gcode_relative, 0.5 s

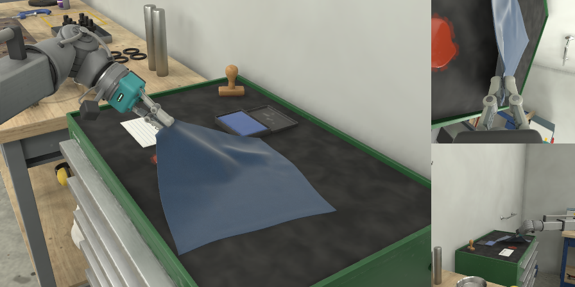R 443 -689 95, -61 -54 -58, -44 -37 82, 2. Camera -209 -405 448, 75 -44 -49, -51 -86 -1

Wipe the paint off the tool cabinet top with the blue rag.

G91 G1 X63.8 Y25.7 Z7.4 A-1.2 B2.3 C-11.8 S4.2
